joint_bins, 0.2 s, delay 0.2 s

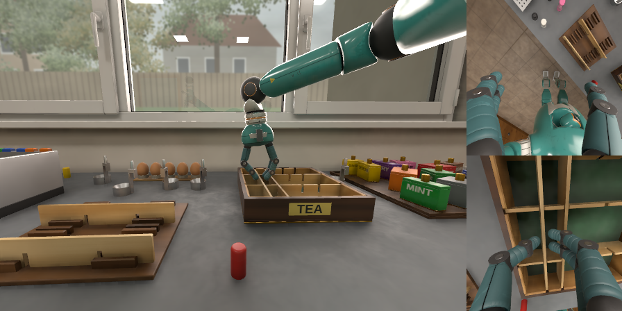R joints 93 98 -83 99 -82 79 -24, 450 -476 68, -7 -8 -99, -70 -71 11, 12, tips 0 -15 145, 12 14 147, -12 15 147. L joints 142 58 -76 75 -61 115 -34, 486 145 415, 0 0 -100, 0 -100 0, 126, tips 0 75 145, 12 -74 147, -12 -74 147. Torso joints 416. Base. Head -46 9. Camera 165 -67 205, 69 -71 -16, -72 -70 0

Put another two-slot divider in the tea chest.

138 119 136 129 132 144 149 25 128 128 128 128 128 128 128 128 128 128 128 128 128 128 128 128 255 128 128 128 128 128 128 128 128 128 128 128 128 128 128 128
